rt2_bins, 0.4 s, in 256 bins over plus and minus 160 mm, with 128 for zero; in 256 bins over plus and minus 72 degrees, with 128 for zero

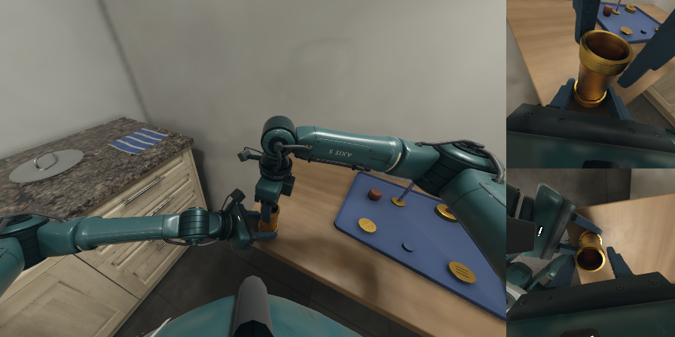R 394 -46 94, -1 1 -100, 92 -40 -2, 59. L 392 -40 19, 31 -81 -50, -93 -36 0, 57. Base. Camera 115 0 453, 78 0 -63, 0 -100 0

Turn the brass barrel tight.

0 128 128 128 128 128 129 133 128 128 128 128 128 128 145 128 128 128
